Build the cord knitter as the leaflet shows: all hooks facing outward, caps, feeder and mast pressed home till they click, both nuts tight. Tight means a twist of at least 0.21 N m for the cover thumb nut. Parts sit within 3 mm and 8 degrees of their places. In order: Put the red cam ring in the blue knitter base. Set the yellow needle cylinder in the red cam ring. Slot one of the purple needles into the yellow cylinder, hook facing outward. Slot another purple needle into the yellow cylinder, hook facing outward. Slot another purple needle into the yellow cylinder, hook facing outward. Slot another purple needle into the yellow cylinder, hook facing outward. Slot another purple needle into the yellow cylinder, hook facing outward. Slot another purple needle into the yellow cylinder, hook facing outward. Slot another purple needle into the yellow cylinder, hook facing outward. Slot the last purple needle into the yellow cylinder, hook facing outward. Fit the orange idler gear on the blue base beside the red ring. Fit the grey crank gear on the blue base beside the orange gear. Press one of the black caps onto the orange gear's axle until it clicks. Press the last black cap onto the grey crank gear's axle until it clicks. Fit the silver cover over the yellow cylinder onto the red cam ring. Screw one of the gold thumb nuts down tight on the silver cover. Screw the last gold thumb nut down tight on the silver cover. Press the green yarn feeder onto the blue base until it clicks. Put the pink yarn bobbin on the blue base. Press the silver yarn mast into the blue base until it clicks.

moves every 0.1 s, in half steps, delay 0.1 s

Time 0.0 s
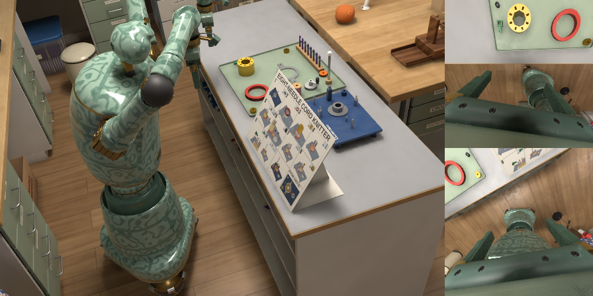C542 R447725594500600499506499400110e427687526 L454752702499600500506500400110e384686715

hold
R497494501 L498494499
R496482500e495484501 L496482500e495480497
R494466499e487468502 L496466500e494460499
R493452500499500497500e484456504 L495452501499500497500e495450497
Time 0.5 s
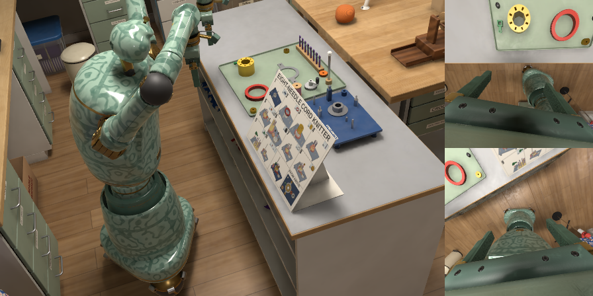C542 R446721594500600499506499400110e425683526 L454748702499600500506500400110e383682714

R496446500e482454508 L497446501e496456502
R500450500e482454508 L500448500e499460506
R502458501e485460505 L500458500e502456501
R500460500e486460504 L500460500e501454498
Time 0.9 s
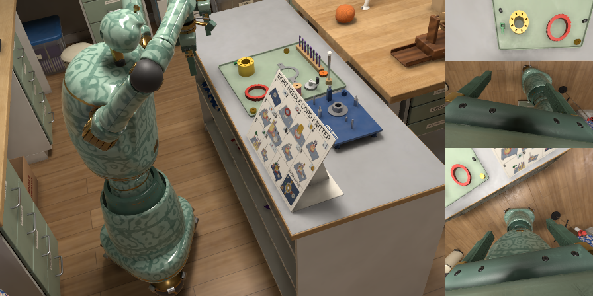C542 R446710594501600499506499400110e421673528 L453737702500600500506500400110e382672714

R498460499e486460504 L498458499e501454498
R500458500e486458504 L498458499e502454501
R503458499e488458505 L500460500e504454500
R503464499e489462503 L503464499500500500500e506456501
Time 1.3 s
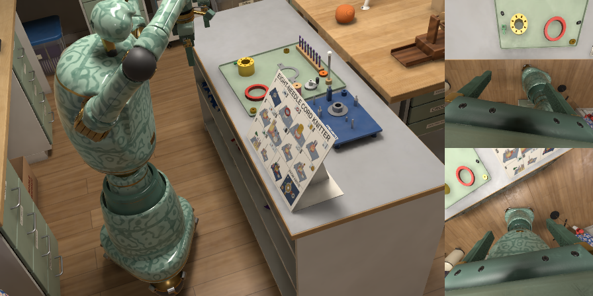C542 R446700594501600499506499400110e418664529 L453727702500600500506500400110e383661714

R503476499502500501500e493468500 L503474499e509464505
R503490499e498484499 L503488499502500501500e507480504
R501498498
hold
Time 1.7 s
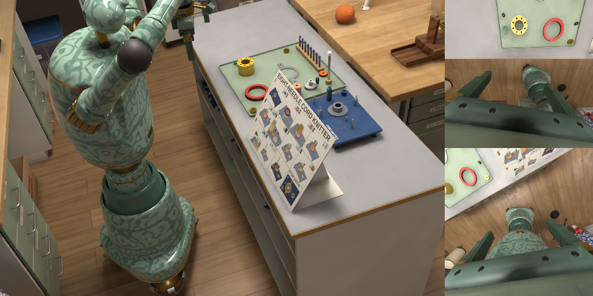C542 R447698594501600500506500400110e418660529 L454724702499600501506501400110e384656715

hold
hold
R491498472499514497500 L513510489498504499500e520512514
R486500436500528493500 L531528474500508500500e544528528
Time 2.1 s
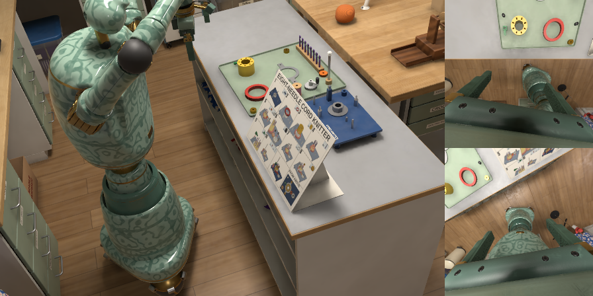C542 R446697591502600499502499400110e417659526 L455725701500600500505500400110e386657716

R483502407500540488500 L546552460500514500500e569546536
R477504387496550486500 L555572453500522500500e584548526
R474510378494554487500 L559584454498528499500
R472516377494554487500 L559588454499532497500
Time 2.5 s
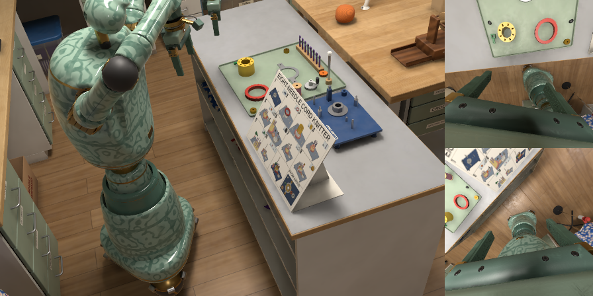C542 R442699568511599496467500406110e407661506 L467740692498600501489500401110e404666720

R471522375493554489500 L560592452499536497500
R471530375490554490500 L559592451499538497500
R472538377488554489500 L559592454498538496500
R472546382487552490500 L558592455498538496500
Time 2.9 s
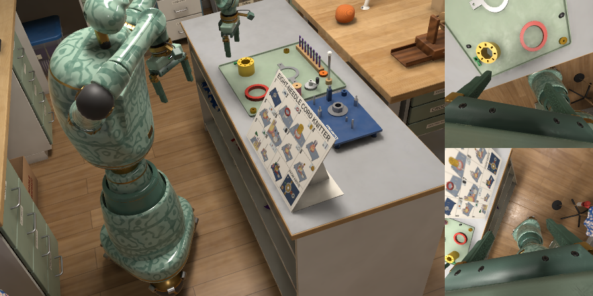C542 R436706540517597484431500427110e392668487 L480761681499600500462500408110e425675715

R471552386488550493500 L556592456499536497500
R471560386488548493500e446558446 L556594456499534497500
R472566389485546494500e453566450 L552592458498530496500
R471570395486546496500 L544586463498524496500
